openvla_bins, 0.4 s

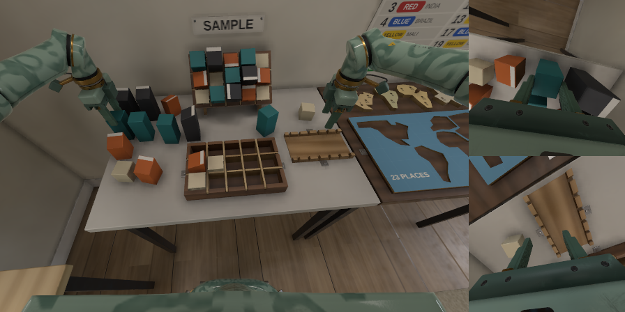R 304 -127 609, 0 57 82, -15 81 -56, 61. L -392 -132 618, 0 57 82, -9 -82 57, 48. Base. Camera 528, 0 -57 -82

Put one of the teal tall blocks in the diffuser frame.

128 128 128 128 128 128 142 128 116 112 127 128 128 88 128 128 128
